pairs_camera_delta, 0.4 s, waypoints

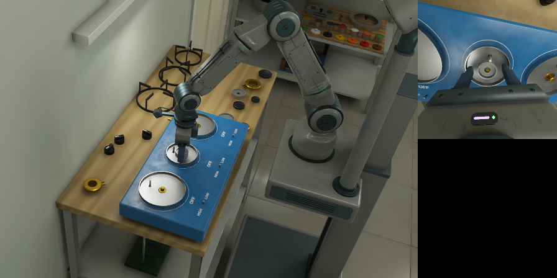R -89 40 1689, -10 75 66, 5 -66 75, 67. Base. Camera 1246, 11 -74 -66

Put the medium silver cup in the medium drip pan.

position x=+2 y=-6 z=-5 rotation rx=+0.4 ry=-0.3 rz=+0.4 | base forward=+0 left=+0 turn_left=-0.1
